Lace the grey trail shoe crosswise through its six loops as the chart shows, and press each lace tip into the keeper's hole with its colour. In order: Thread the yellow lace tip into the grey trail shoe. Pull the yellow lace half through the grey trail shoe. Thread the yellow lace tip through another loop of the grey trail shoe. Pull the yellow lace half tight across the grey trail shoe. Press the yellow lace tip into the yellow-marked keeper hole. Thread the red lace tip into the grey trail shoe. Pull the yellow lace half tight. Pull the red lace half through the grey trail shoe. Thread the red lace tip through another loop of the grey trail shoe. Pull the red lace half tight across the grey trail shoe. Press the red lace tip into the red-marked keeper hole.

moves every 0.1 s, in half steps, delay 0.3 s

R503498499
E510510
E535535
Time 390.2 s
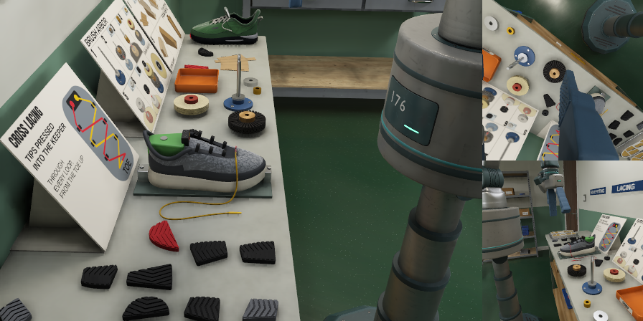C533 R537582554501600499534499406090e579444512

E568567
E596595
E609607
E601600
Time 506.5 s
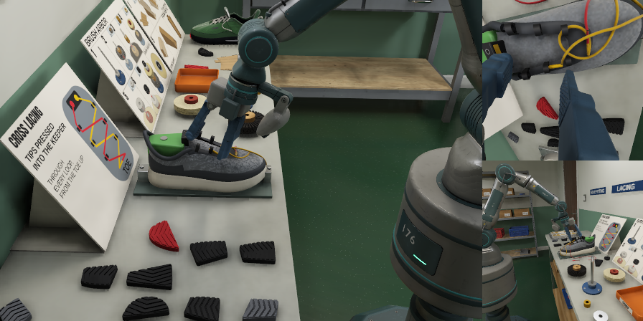C533 R495640468473596499588524458067e592526472

hold
hold
R497496503500500500520
R507488501501500502500
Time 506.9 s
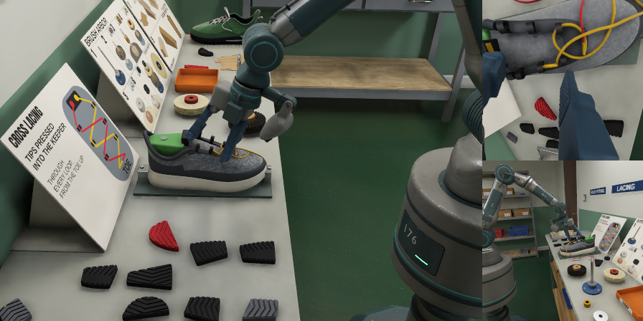C533 R496641468472596499587526458070e592526472

R512474501
R516468502500502500500
R513478499
R505490498
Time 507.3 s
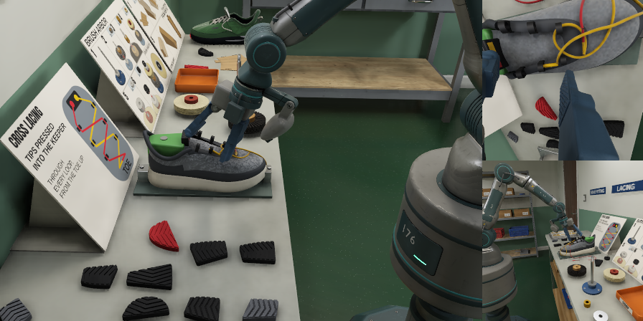C533 R496640468470595500587527458084e594525472

hold
hold
hold
hold
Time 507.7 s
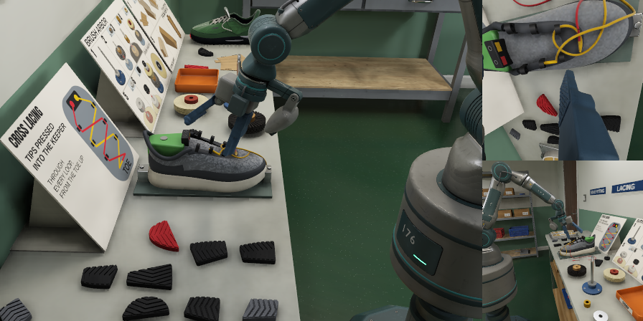C533 R497636468470595500586527458090e597523472

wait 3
R492504501499498498500
R482510504498498495500
R484512503
R492512501
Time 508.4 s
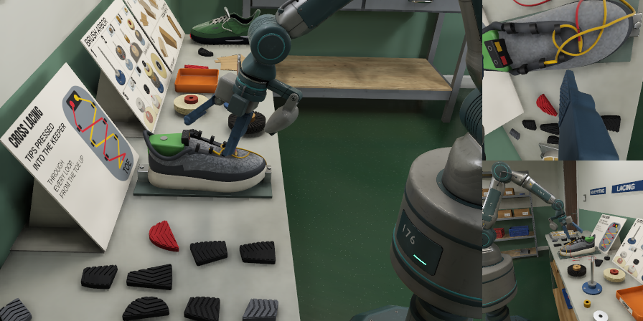C533 R497637468470596500587527458090e597523472

R497510499
R497510499
hold
R502500499
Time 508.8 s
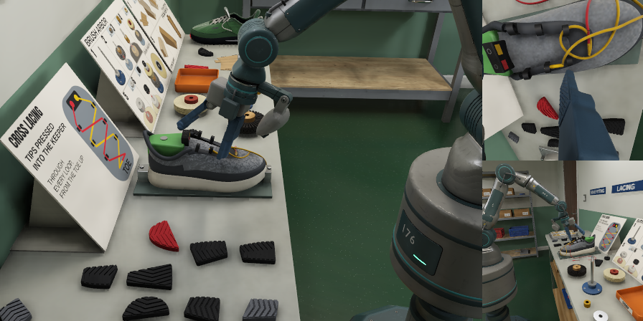C533 R494639468473596499588524458090e592526472

hold
hold
hold
hold
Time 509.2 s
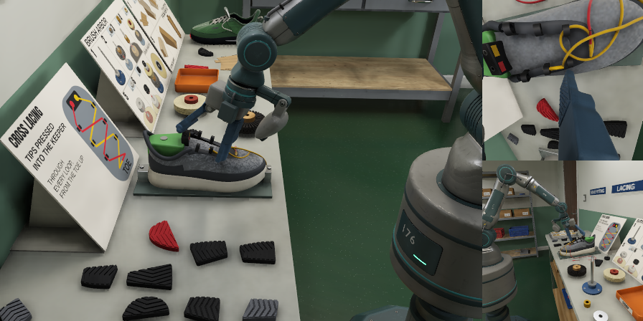C533 R494641468473596499588524458090e591526472

R502496499
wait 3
R500500500
R499504503
R497502503500496500500
R498496505502490499500
R497494503504486500500
R492494501507480501500
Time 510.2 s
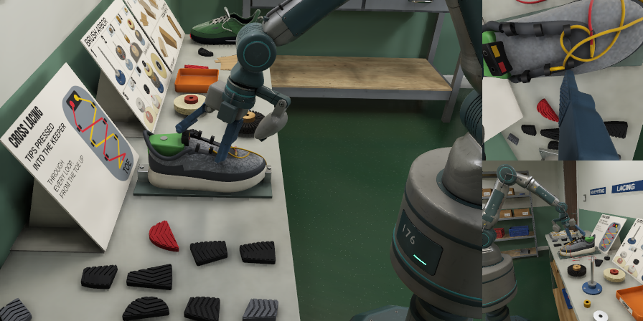C533 R493642469473596499588524458090e590527472

R487492500513464501500
R485490501515452501500
R482488500511466503500
hold
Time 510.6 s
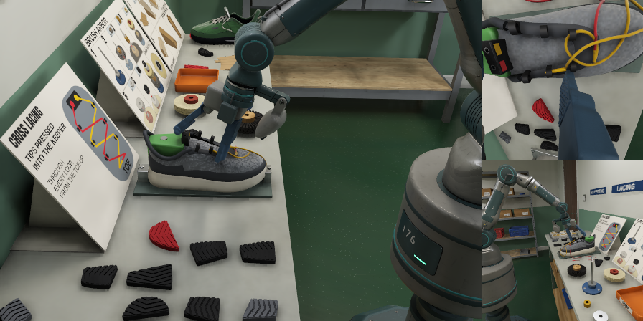C533 R493642469474597499592524468090e589527472

hold
hold
hold
hold
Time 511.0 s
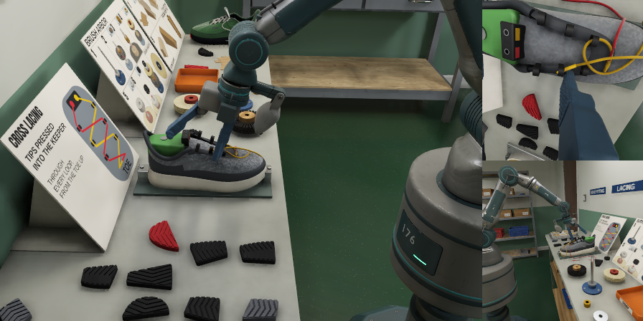C533 R490641469474597500596526491090e588528472

hold
hold
hold
hold
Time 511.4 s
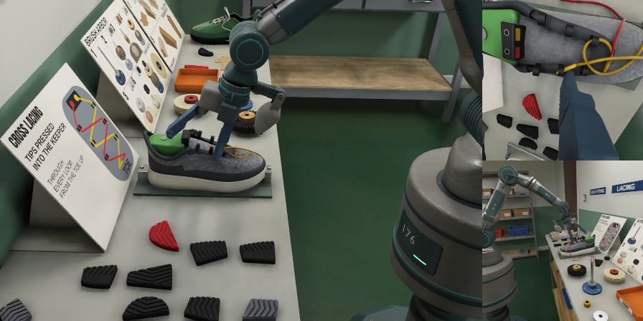C533 R491641469473596500596526491090e589528472

R508500499
R512500499
R514500503
R511500507500498500500
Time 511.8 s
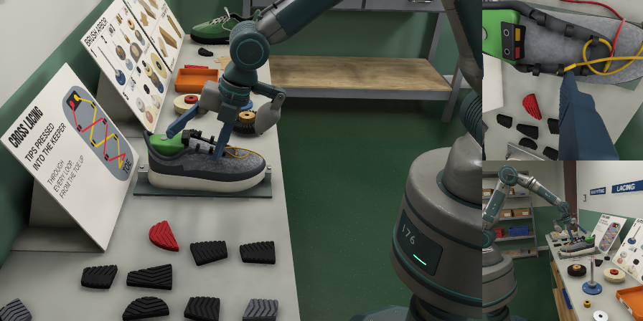C533 R491641469473596500596526491090e589528472

hold
R500498502
R498496498
R496496498
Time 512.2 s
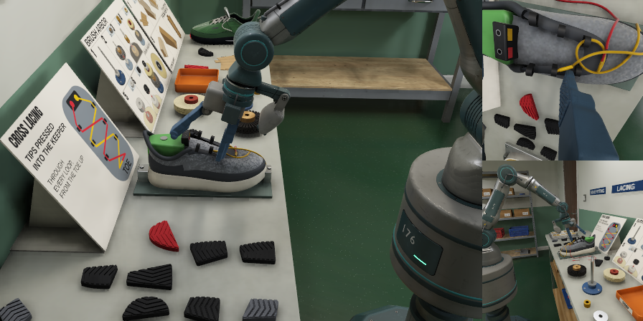C533 R492641470473596500596527491090e590527473

R496494496
R496494494502498502500
R495494492502496504500
R498494494502494504500
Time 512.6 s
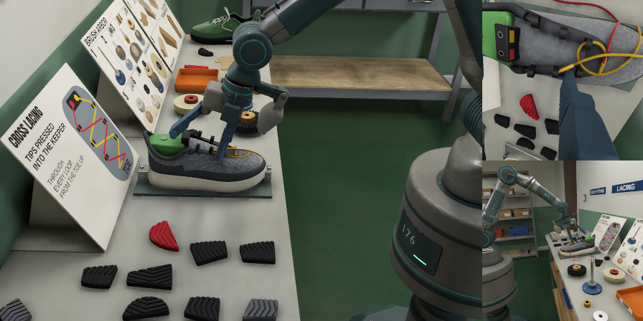C533 R492641470474596500596526492090e589527473

hold
R500496498
hold
hold
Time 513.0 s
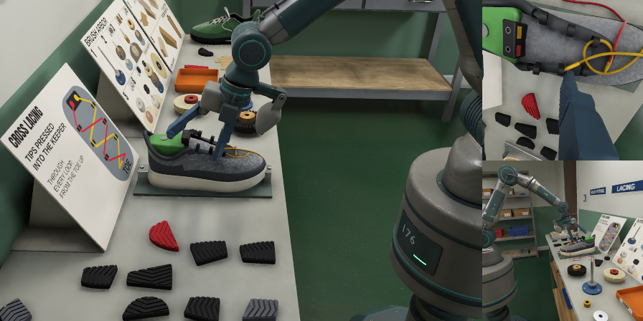C533 R491641469472596500596528495090e589527472

hold
hold
R508492498
R512486495500504500500
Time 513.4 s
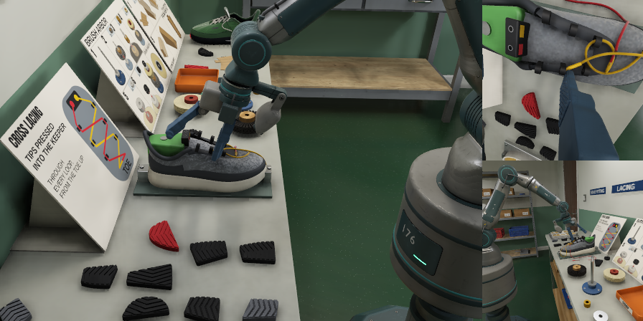C533 R490640469472596500596528495090e589527472

R514476497502508500500
R512474499504510500500
R508480501502508500500
R504492500
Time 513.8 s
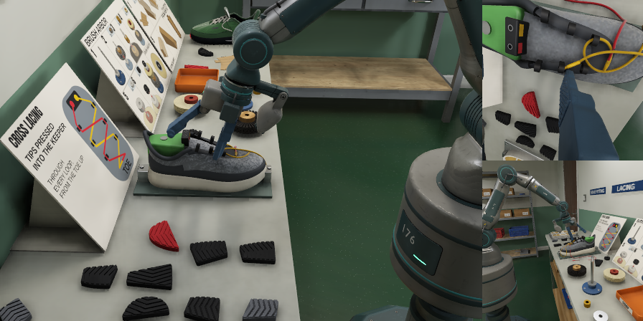C533 R491639469472596500596528494090e590527472

hold
hold
R510494521514526484460
R519490542527552469460
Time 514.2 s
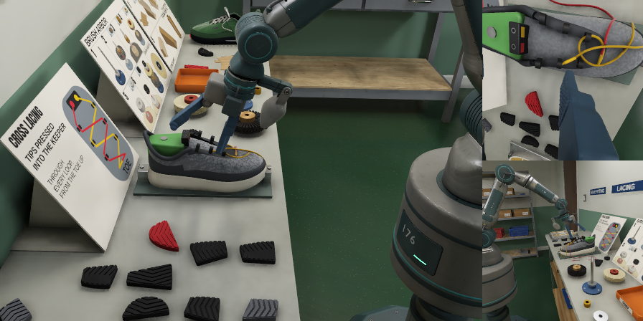C533 R493636469472596503595528490090e593525471

R519490545532562464460
R519492542531562464460
R515496526524552468460
R510502510515540473469
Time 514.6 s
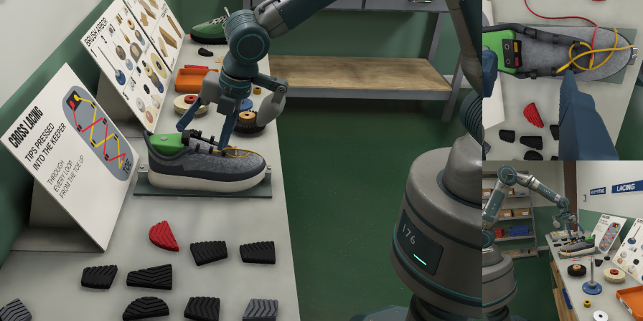C533 R494635472481597513595522479078e588528470

R509504503512532475500
R507504502510532477500
R506504501509532477500
R506504500508532476500
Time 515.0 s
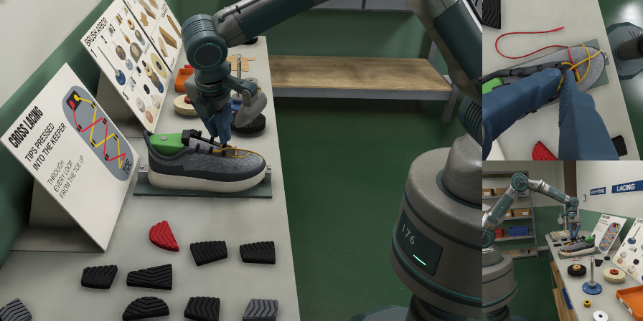C533 R497635479517593532582505442004e574538467

R506506500508532477500
R506504500509530478500
R506502499506518487500
hold
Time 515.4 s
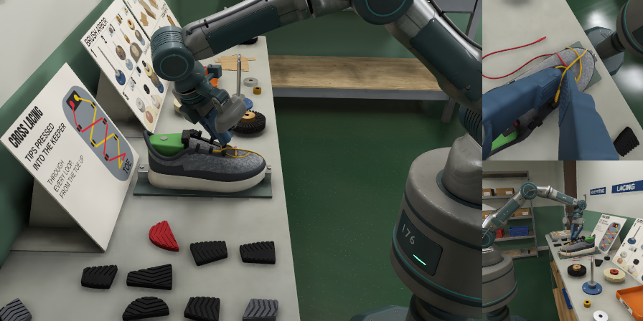C533 R497636479540586532566497425004e562551467

R506496499500502500500
hold
R503500499499498502500
R502504501490488515500
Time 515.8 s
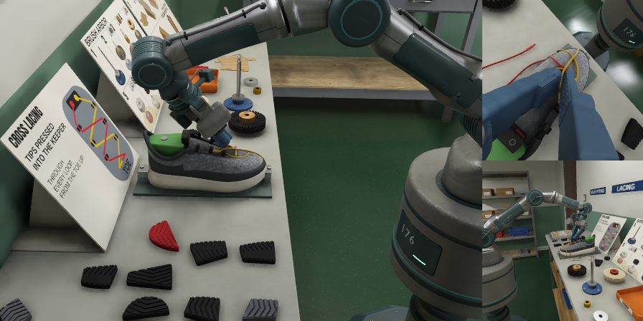C533 R497637479553580529554494416004e555559468

R502506504481478528500
R504504505479476532500
R500506503482480529500
R497506500487488518500
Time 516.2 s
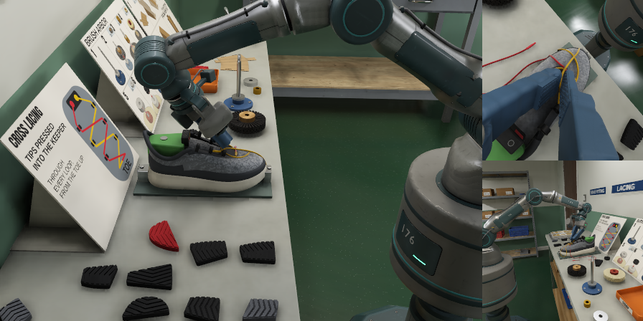C533 R497638479549583528557494418004e557556468

R497504497495496506500
R496502496499500499500
R494498494500504494500
R497496494497506492500
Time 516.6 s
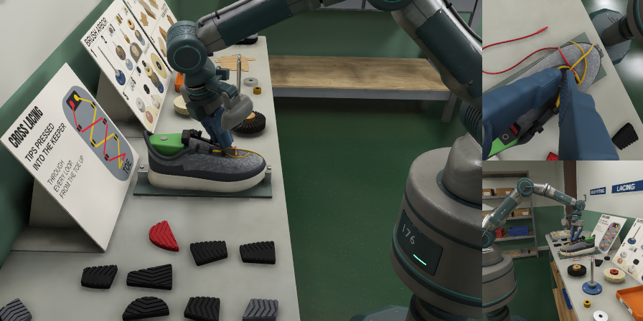C533 R497639480528593521569496428004e568544471

R497496494496510490500
R497496494493516496500
R497496492490520502500
R501496493492514503500
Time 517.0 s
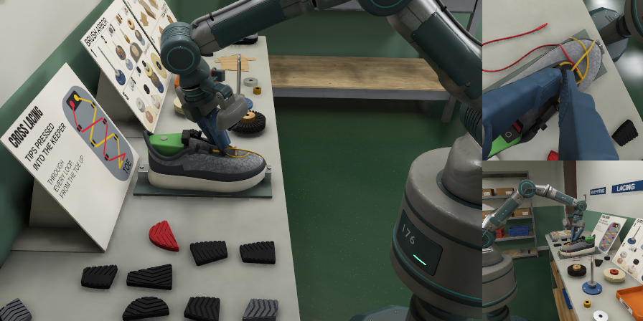C533 R496640479532593519567492426004e565547471

R503496497
R501496498500502500500
hold
R503498500
